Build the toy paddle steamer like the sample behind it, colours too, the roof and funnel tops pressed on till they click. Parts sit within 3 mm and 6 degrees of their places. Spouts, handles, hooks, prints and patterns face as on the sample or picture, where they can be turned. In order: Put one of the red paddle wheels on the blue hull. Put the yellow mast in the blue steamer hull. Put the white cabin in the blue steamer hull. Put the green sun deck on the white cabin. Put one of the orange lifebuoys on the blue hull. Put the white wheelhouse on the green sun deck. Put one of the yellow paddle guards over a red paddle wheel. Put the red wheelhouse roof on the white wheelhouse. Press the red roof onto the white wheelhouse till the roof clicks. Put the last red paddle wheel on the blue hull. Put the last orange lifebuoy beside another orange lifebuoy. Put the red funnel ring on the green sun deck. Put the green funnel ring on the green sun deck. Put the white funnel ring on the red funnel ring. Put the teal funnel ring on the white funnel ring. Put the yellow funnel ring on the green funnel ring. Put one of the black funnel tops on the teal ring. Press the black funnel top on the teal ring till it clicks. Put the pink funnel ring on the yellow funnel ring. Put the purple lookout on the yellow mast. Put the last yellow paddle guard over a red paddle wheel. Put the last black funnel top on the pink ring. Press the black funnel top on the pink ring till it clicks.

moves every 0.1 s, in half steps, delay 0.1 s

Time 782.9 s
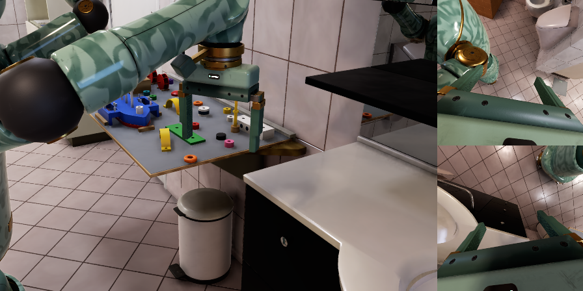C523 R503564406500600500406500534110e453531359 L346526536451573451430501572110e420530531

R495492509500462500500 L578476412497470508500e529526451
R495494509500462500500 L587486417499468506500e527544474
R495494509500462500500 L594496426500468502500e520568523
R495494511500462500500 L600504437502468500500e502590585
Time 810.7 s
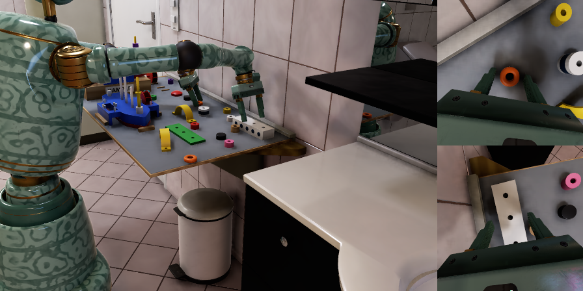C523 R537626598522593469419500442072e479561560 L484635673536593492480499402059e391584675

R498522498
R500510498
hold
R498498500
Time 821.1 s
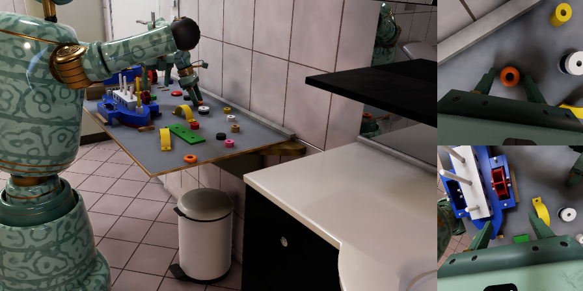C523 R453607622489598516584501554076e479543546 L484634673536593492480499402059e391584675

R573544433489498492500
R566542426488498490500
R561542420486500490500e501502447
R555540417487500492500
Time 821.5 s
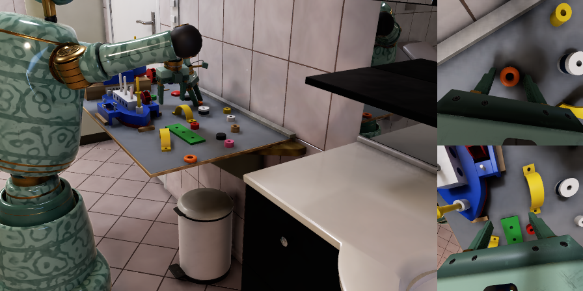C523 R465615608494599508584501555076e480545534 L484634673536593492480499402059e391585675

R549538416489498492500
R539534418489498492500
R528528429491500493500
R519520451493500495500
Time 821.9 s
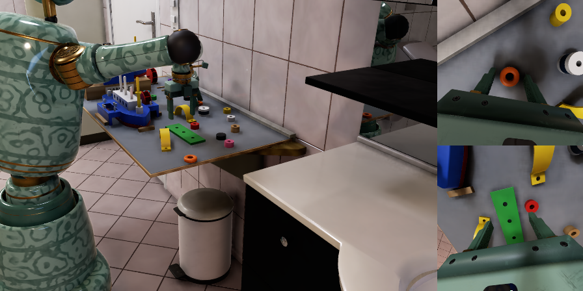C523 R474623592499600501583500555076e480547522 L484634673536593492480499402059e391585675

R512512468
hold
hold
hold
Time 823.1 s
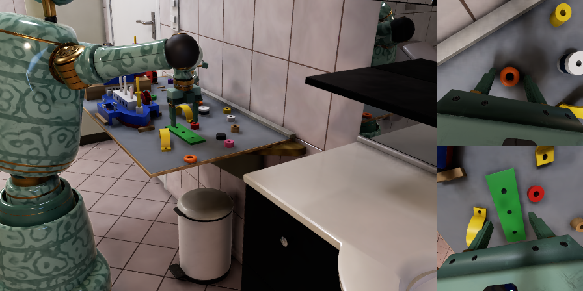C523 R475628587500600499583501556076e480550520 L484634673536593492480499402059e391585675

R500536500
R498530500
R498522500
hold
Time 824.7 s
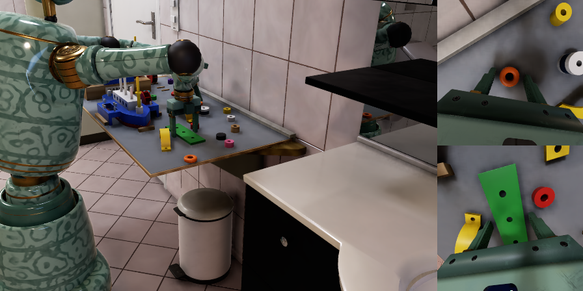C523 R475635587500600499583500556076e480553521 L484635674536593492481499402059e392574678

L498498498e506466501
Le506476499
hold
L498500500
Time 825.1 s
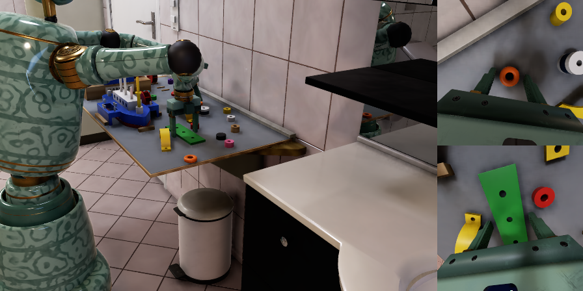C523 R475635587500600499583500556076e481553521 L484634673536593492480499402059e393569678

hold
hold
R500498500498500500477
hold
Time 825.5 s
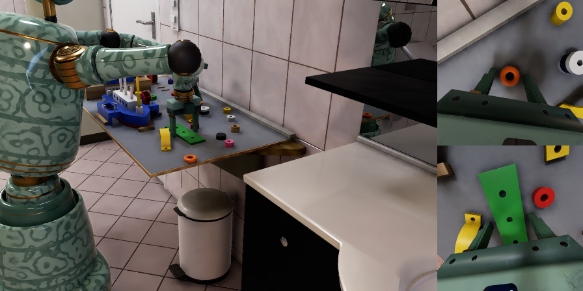C523 R475635587500600499583501556062e481553521 L484635674536593492480499402059e393570678

hold
hold
hold
R496484503502500500495
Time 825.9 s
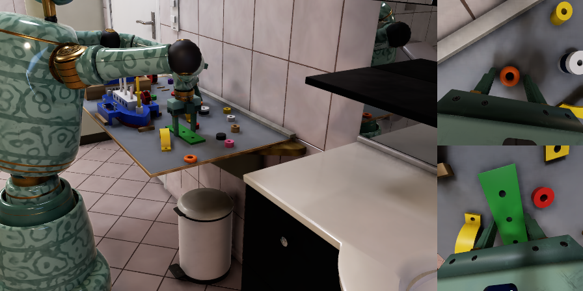C523 R475635587500600499583501556057e481553522 L484635674536593492480499402059e393570678

R495462507
R488442528
R479432553
R468432573e500458571
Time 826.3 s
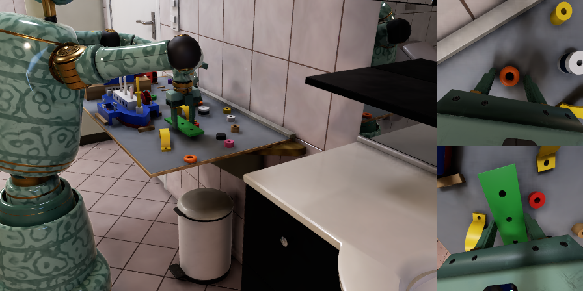C523 R473625593500600499583500556057e480548525 L484635673536593492480499402059e393570678

R459436581500502500500e496458583
R451440582
R447440578
R442438573
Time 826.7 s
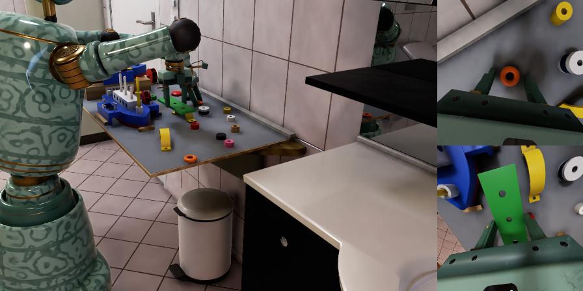C523 R464612611500600499584500555057e479540543 L484635674536593492480499402059e393570678

R435438570500502500500
R430438563
R427438557
R422438550
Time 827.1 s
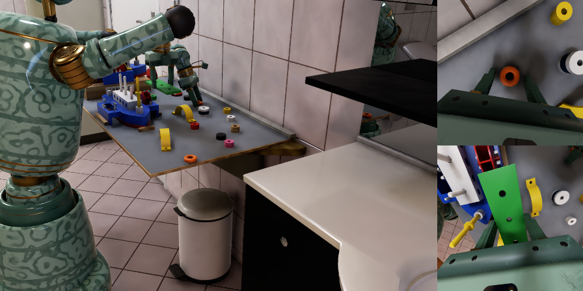C523 R450599624501600499584500554057e473532558 L484635674536593492480499402059e393570678

R417438544502502502500
R411444539
R406452534500502500500
R407478526
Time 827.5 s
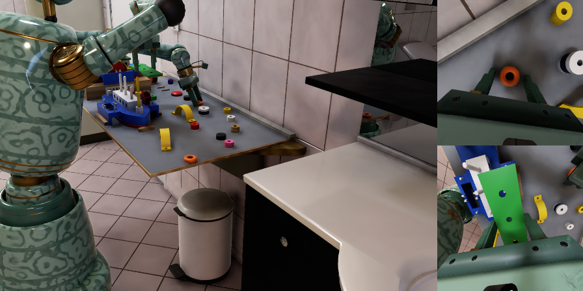C523 R431587633500600499585500553057e464526570 L484635674536593492480499402059e393570678

R414508518
R433526512
R456528506
R478518501
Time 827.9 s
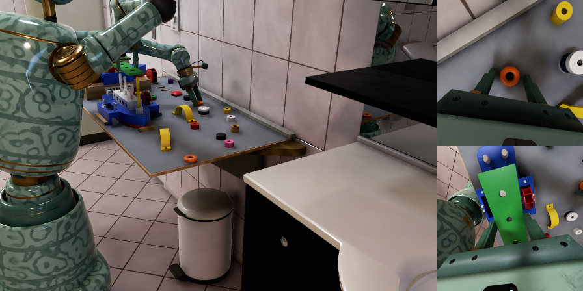C523 R417590636501600499585500553057e459527579 L484635674536593492480499402059e393570678

R492506499
hold
hold
hold
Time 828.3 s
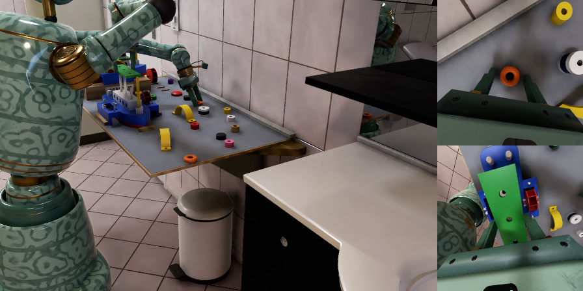C523 R416591636500600499585500553057e459527580 L484635674536593492480499402059e393570678

hold
hold
hold
hold
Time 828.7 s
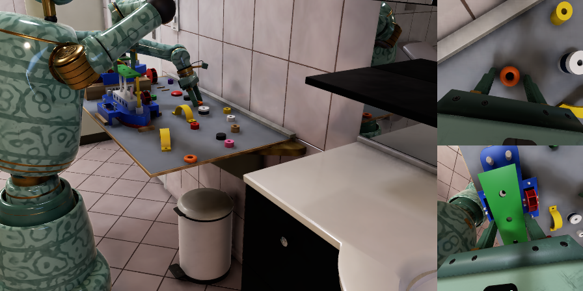C523 R416591636500600499585500553057e459527580 L484635674536593492480499402059e393570678

hold
hold
R498510498
R498520498500502500500
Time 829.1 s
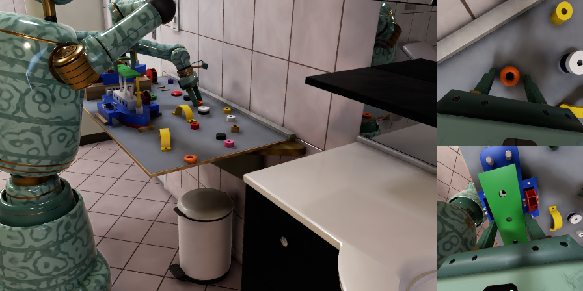C523 R416592636500600499585500553057e459528580 L484635674536593492480499402059e393570678

R500524500
R500520500
R498520498
R498522498
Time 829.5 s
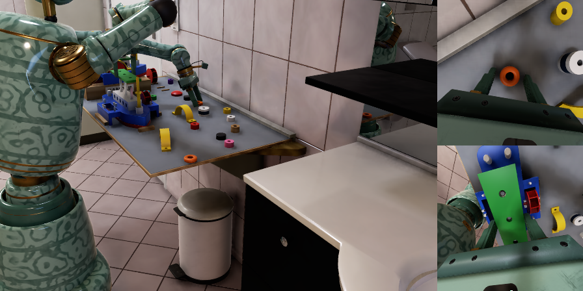C523 R416597636500600499586500552057e460530581 L484635674536593492480499402059e393570678

R500536500
R500550500
R498558498
R498558498
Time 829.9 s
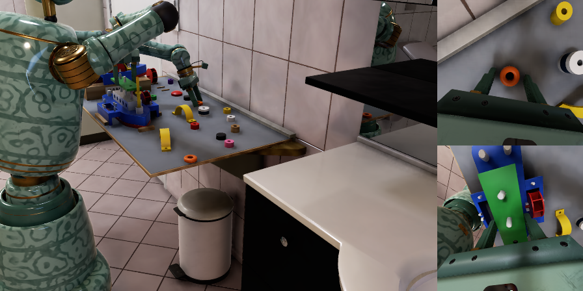C523 R416607636501600499586500552057e461536583 L484635674536593492480499402059e393570678

R500546498
R500530498
R498514498
hold
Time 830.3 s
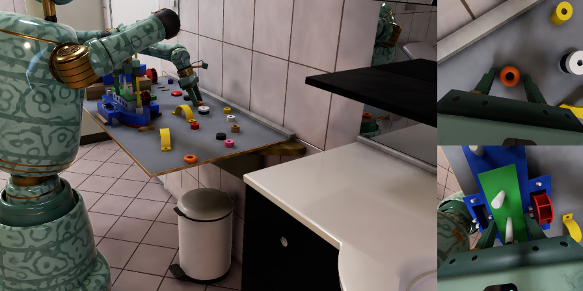C523 R416614636501600499585500552057e462540585 L484635674536593492480499402059e393570678

hold
hold
hold
R500500500500500500510 L498498498500500502476
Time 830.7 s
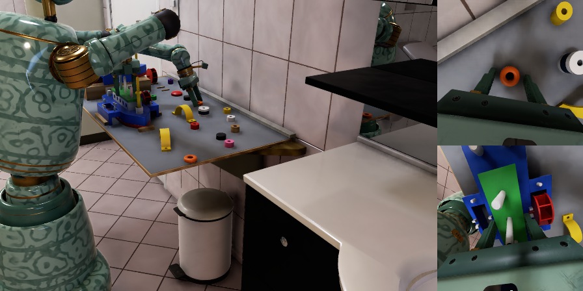C523 R416614636501600499585500552057e462540585 L484635674536593492480499402059e393570678

R500500500500500500508
hold
L500498500
R500488498 L496490501500502498500
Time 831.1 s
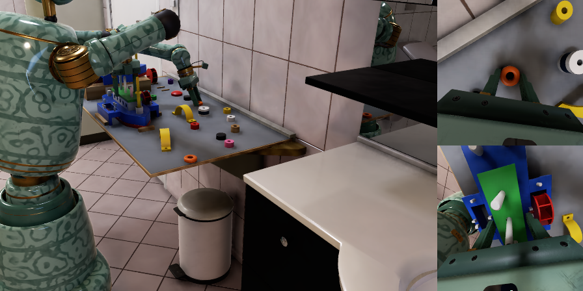C523 R416614636501600499585500552065e462540585 L484635674535593492480499402040e393569677

R506468497 L488474504500504500500
R521446491 L467460511500508500500
R546432481 L434460518500516500500
R573438471 L406466524500522500500
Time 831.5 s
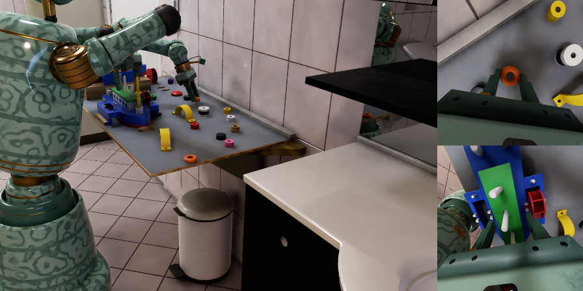C523 R421605634500600499585500552065e464534579 L477628676536593490474500403040e386564686

R592462467 L394470523498526500500
R604484463500498500500 L391472518498526502500
R607496460 L391472512498526502500
R607500458 L389474504500528502500
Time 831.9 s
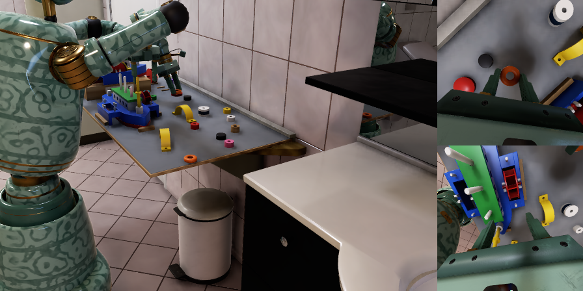C523 R445600626499600500585501553065e472533562 L452621680533593483455500411040e366559701

R607502460 L388472496500530502500
R609502460500498498500 L387472488498530502500
R609504460 L388474482498528502500
R605504461 L389476475498528502500
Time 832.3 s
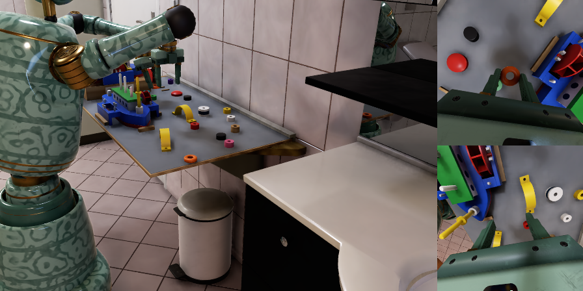C523 R464600618499600500584501554065e476534548 L432616678530593478440500420040e346555708

R600502463498500498500e504500461 L390480467500528502500
R585502470 L393482461500528502500
R560500479 L394486455498528502500
R534500487 L400490450498528502500e431496498
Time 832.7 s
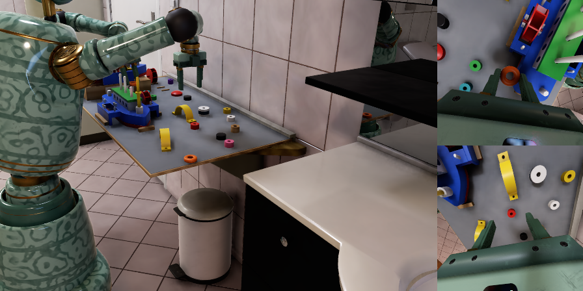C523 R482601612499600499584501554065e477535541 L410613670525593472425500433040e328554709

R515500494 L410494448498526502500e441494496
L425494454500520500500
R500500500 L447498465500514500500
L469498478500510502500
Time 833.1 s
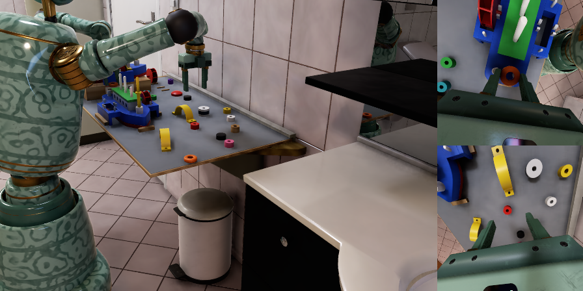C523 R484601611500600499584501554065e477536541 L395612662521593469417500445040e317554708

L486498488498506502500
L495498497
hold
hold
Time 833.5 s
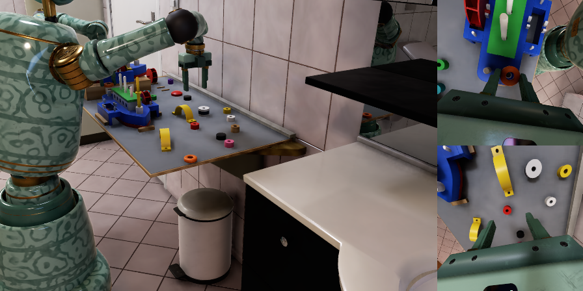C523 R484601611500600499584501554065e477536541 L393612660519593468415499447040e317554708

R502510514500500500497 L500510502
R507522531 L500518502
R512536553 L501520504
R516546568 L500516502
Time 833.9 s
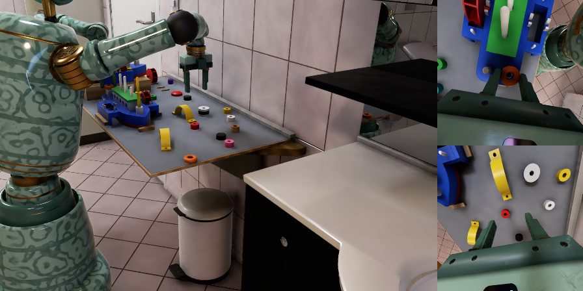C523 R485605617500600499584501554062e478538547 L393615661519593468415499447040e317556708

R517554578 L500516500
R518556580 L498516498
R514552573 L498518498
R513544563 L498520498500500498500
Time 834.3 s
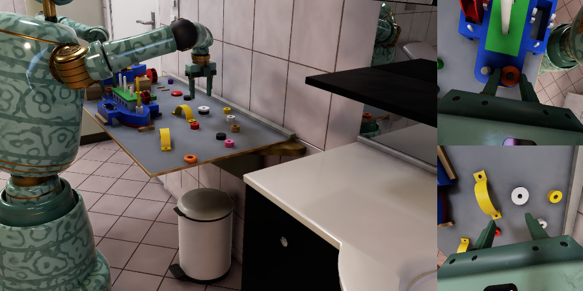C523 R489616633500600498584501554062e476547565 L393618661519593468415499447040e317557709

R511532547 L500520500
R507522531 L500518498
R504510516 L500510498
hold
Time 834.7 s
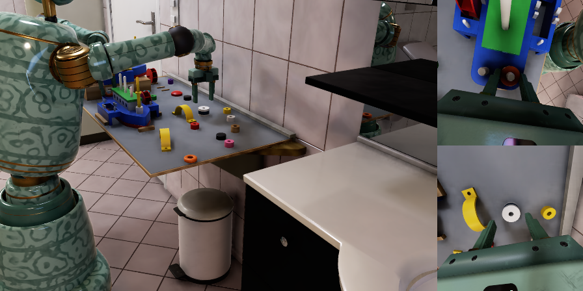C523 R491622641500600498584501554062e473552573 L393622661520593468415500447040e317559709

hold
hold
hold
hold
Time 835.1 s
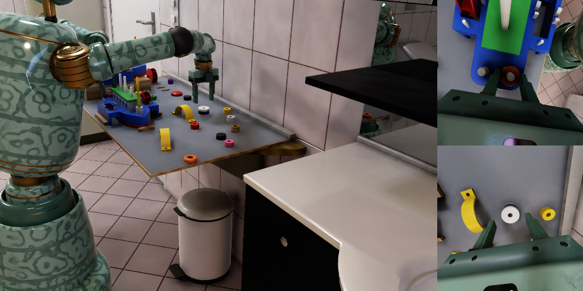C523 R491622641500600499584500554062e473552573 L393622661520593468415500447040e317559709

hold
hold
hold
L498502500500500500510
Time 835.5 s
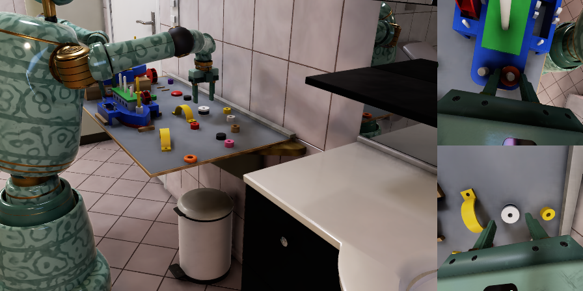C523 R491622641500600499584500554062e473552573 L393622661520593468415500447040e317559709

L498502500500500500509
hold
hold
R500506500 L498490498
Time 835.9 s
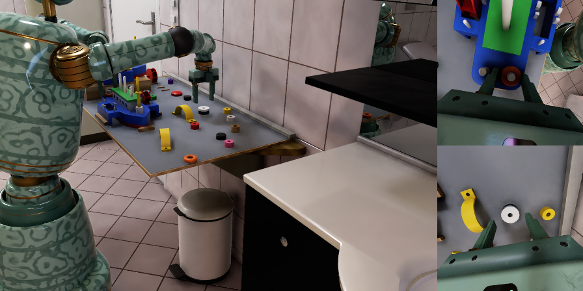C523 R491622641500600499584500554062e473552573 L393622661520593468415500447048e317559709

R500524500 L498468498
R500538498 L507450509502496502500
R500542498502500500500 L525444531505486503500
R500536498 L544452554505476503500
